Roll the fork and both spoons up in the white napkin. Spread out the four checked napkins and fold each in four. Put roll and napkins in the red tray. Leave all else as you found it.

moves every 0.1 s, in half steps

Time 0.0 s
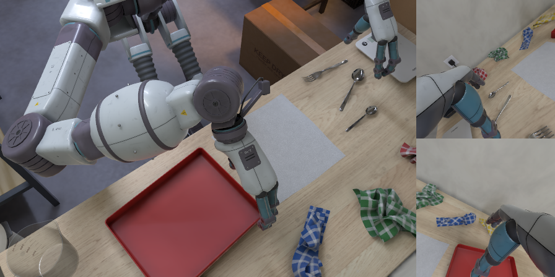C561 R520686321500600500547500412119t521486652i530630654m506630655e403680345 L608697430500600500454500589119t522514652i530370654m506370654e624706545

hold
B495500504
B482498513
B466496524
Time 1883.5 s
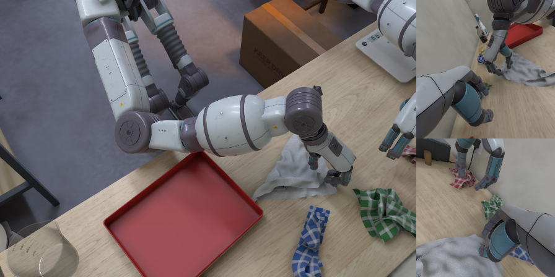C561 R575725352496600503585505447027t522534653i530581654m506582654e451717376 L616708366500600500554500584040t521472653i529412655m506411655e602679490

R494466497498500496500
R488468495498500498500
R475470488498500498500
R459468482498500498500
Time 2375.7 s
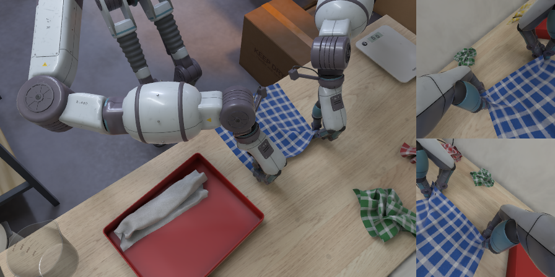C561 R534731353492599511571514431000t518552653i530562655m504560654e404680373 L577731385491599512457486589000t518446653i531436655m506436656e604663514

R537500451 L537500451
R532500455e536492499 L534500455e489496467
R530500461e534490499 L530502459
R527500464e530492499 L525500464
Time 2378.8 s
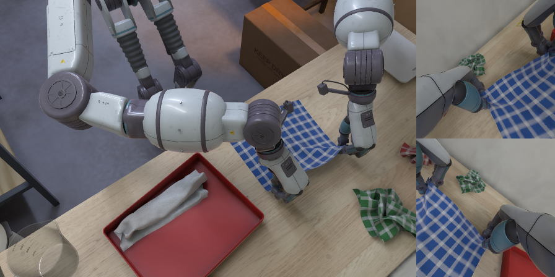C561 R544725341491599511566514426000t518552653i530562655m504560654e418676372 L591725372493599512460486591000t518446653i531436655m506436656e601660503

R486460523495500493500 L488460517492502499500e513488527
R484466523494500495500 L488468519492502497500e513490531
R484472525492502495500 L486472521490502497500e515492538
R481478528493502493500 L486476525490502495500
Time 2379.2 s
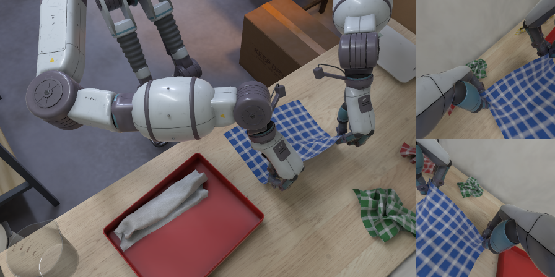C561 R541719346496600506566507425000t518552653i530562655m504560654e412674371 L589719375495600506461493592000t518446653i531437655m506436656e604658510

R479482536491502493500 L481482528491502493500
R476482538489502493500 L481482530489502493500
R474488540489502491500e460500500 L481488532489502491500
R474494540489502491500 L479492532489502491500
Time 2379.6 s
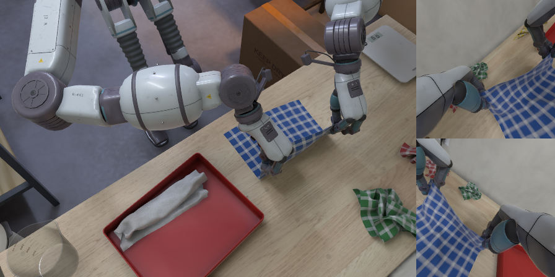C561 R536715354502600497565496424000t518552653i530562655m504560654e403675371 L585715382502600497462503593000t518446653i531437655m506436656e606658518

R476496538489502493500 L479496532489502491500
R476500538491500493500 L479500532489502493500
R476502538489500491500 L481502530489502493500e507504537
R476504538489502491500 L481502532491502491500
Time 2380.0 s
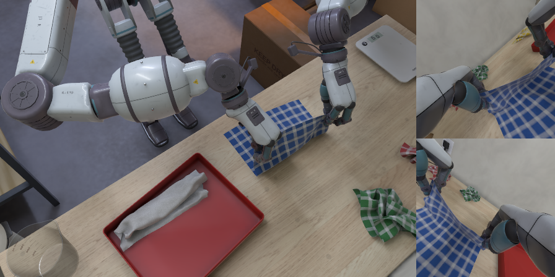C561 R531715361509599489564486425000t518552653i530562655m504560654e396677372 L581715388508599489464513592000t518446653i531437655m506436656e608659527

R476504538489502493500 L479502532491504491500
R476504540489502493500e473510506 L479506532489504491500
R476506538489502493500e473510506 L481508530489502491500
R477506536489502491500e475512508 L481506530489502491500
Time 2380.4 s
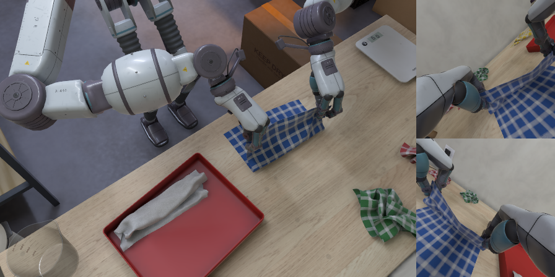C561 R527716369514597480562476425000t518552653i530562655m504559654e390680374 L577716394514597481467523592000t518446653i531437655m506436656e609662534

R476510538491502491500 L479510530489502493500
R476514538491502491500 L481512530489502493500
R477518536489502493500 L481518530491502491500
R479520536489502493500 L483518529491502491500
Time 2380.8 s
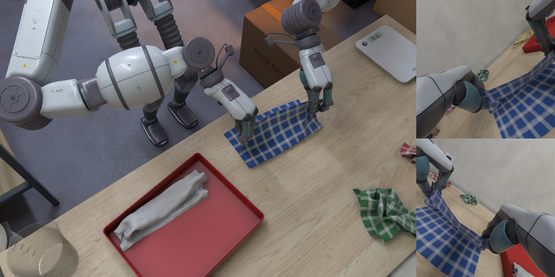C561 R522718376520594472559466427000t518552653i530562655m504559654e385684376 L573719400519594473470532590000t518446653i531437655m506436656e609666542

R481522534491500493500 L483522527491502491500e498516526
R479524532491500493500 L483524527491502491500
R479530532491502493500e483522512 L481530526491502491500
R479534532491502491500 L481534528491502493500
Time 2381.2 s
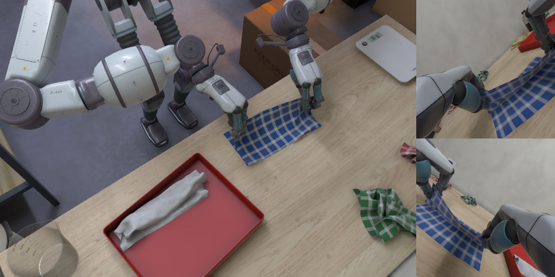C561 R518724383525591466557458429000t518552653i530562655m504559654e381689379 L570724406525591466473540588000t518446653i531437655m506436656e608670547

R483532529491502493500 L486532525491502493500
R486526523492502495500 L488526519493502493500
R493514511 L493516509
R498508504
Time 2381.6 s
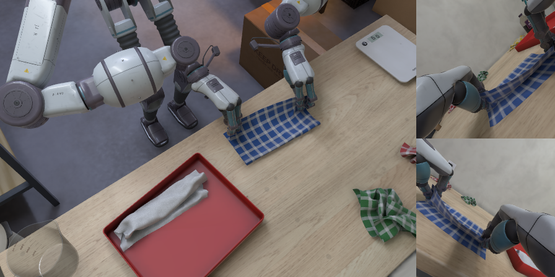C561 R515728387528588462555453431000t518552653i530562655m504559654e379694382 L568728409527588462476544586000t518446653i531437655m506436656e607675551

hold
hold
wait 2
R500500498 L502502498
R502500496 L505502494
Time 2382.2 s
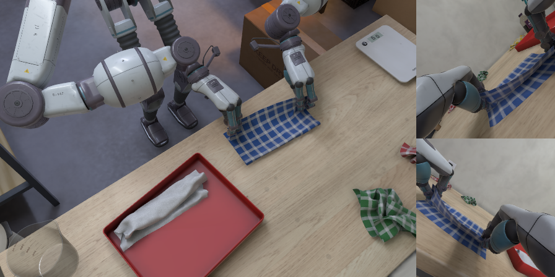C561 R516728387527588462555453431000t518552653i530562655m504559654e379694382 L568728409527588462476544586000t518446653i531437655m506436656e607675551

R502502496 L505502492
R502502496 L507502491
R502502496 L507502489
R504502496 L507502489
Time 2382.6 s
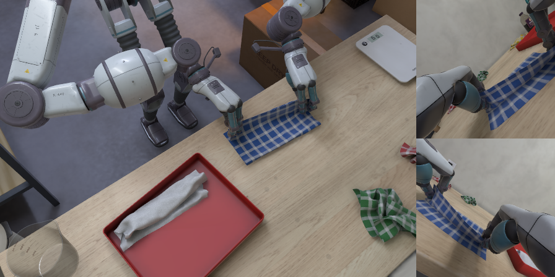C561 R516729386527588462555453431000t518552653i530562655m504559654e379694382 L570729406527588462476544586000t518446653i531437655m506436656e607675550

R504502496 L507502491
R502502496 L507502491e501494490
R502502496 L505502492
L503502494
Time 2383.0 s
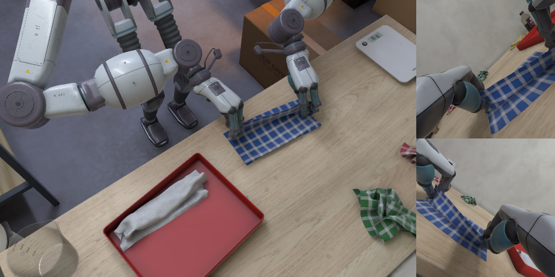C561 R517729385527588462555453431000t518552653i530562655m504559654e379695382 L571729405527589462476544586000t518446653i531437655m506436656e607674548

hold
R500500500
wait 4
R504490496502500500500 L502492496502500502500
R507480491504500502500e507482489 L505486492504498504500
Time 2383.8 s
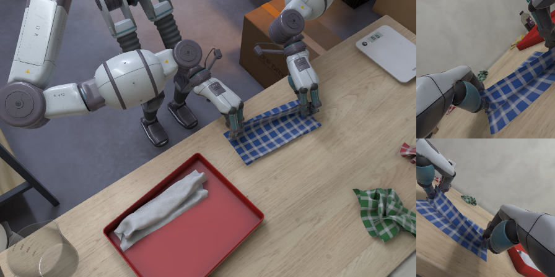C561 R517729385527589462555454430000t518552653i530562655m504559654e379694382 L571729404527589463475544587000t518446653i531437655m506436656e607674548

R511472485506500505500e511474485 L509478489506498505500
R512470481507500507500e513474485 L509478489507498507500
R516464479509500507500e518472484 L511472485507498507500
R516464477511500507500 L511474485509498509500
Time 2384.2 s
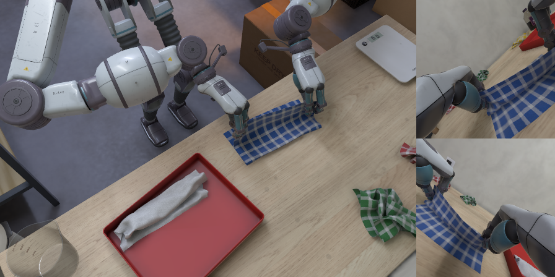C561 R520723381524591467556459428000t518552653i530562655m504559654e383689378 L573724402523592467472538588000t518446653i531437655m506436656e608670545

R518462476511500507500 L514474483509498509500
R519466474511500507500 L514478481511498509500
R521472474511500509500 L514482481511498509500
R521474474511498509500 L514486481511496509500
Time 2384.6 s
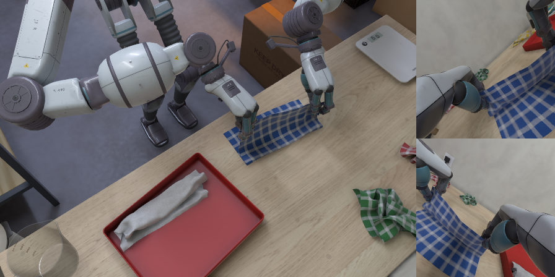C561 R523716376518595475559469425000t518552653i530562655m504559654e387684375 L575720399518595475469530590000t518446653i531437655m506436656e609665541

R519476472511498509500 L514488481511496509500
R519476470511498507500e519472488 L514490479511498509500
R521480470511496509500e521472488 L514490477511498509500
R521480466511496509500e523474490 L516492477511496509500
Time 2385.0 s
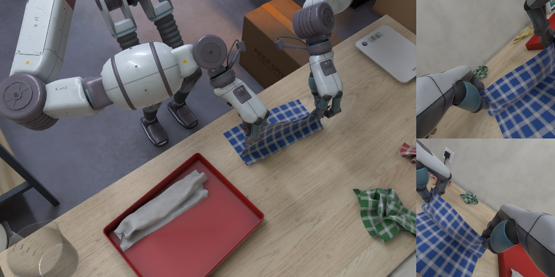C561 R527711371512598483562479424000t518552653i530562655m504560654e392678373 L578718395512598483465520592000t518446653i531437655m506436656e609662535

R521484466513498509500e525478490 L516492475511496509500
R519488466513498509500 L516496475513498509500e499480468
R521496466513498509500 L517500473513500509500e497482466
R523500464511500509500 L517502471513500509500e495486465
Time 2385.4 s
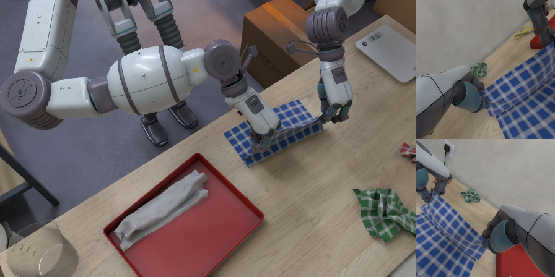C561 R531709364506600493564491424000t518552653i530562655m504560654e397674371 L581717390505600492463509593000t518446653i531436655m506436656e608658528

R521512466511500509500 L519514474511500509500e493496465
R519516472509500507500 L518518478509500509500
R507518487 L509514489
R498512502498502498500 L498504502498500498500
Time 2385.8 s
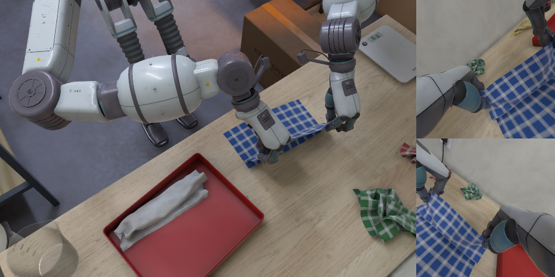C561 R535712358501600500564499423000t518552653i530562655m504560654e403674371 L584720386499600500463500593000t518446653i531436655m506436656e607658522

R486510521492502495500 L491498515493500493500
R479508532489502491500 L486498523489502491500
R474508538487502489500 L483500527487502489500
R472510542485504489500 L481502530485502489500
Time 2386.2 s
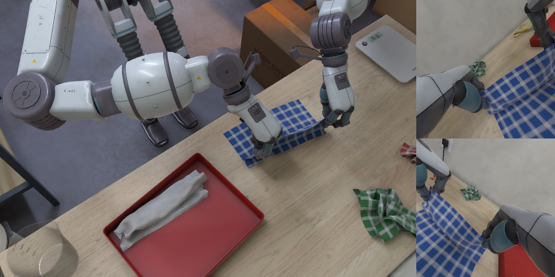C561 R531713364506600492563490423000t518552653i530562655m504560654e397677372 L582720389506600492464509593000t518446653i531436655m506436656e608660528

R472512542483504488500 L479502530483504488500
R474512542483502488500e469520509 L481502528483504488500
R476514538485502489500e471516507 L483504527485502489500e503512534
R479520532487502491500 L484506523487502489500e501510528
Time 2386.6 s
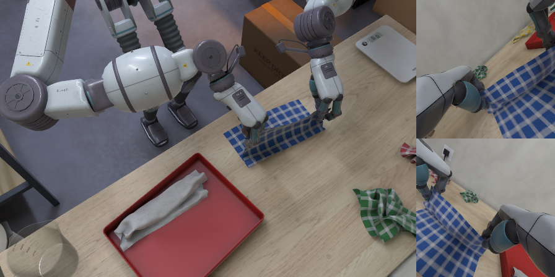C561 R526716372515597480560475424000t518552653i530562655m504560654e390681374 L578720395514597480467523592000t518446653i531437655m506436656e609663536

R481526530487500491500 L484512523487502489500
R481530530485500489500 L484520523485502489500
R479536532483500488500 L486524523485502489500
R481534530483500488500 L486524523485502487500
